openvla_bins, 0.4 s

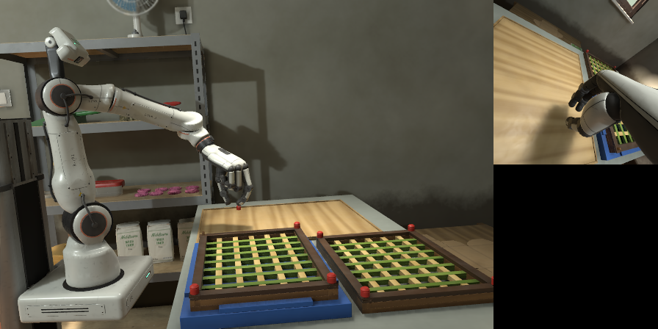R -42 117 1320, 7 99 12, 93 -2 -38, 24, tips 21 43 177, 34 89 178, 8 89 178, -14 57 93, -30 56 84. Base. Camera 1171, -6 -99 -14

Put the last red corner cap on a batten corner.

127 118 202 129 133 129 46 128 128 128 128 128 128 128 128 128 128 128 128 128 128 128 128 128 128
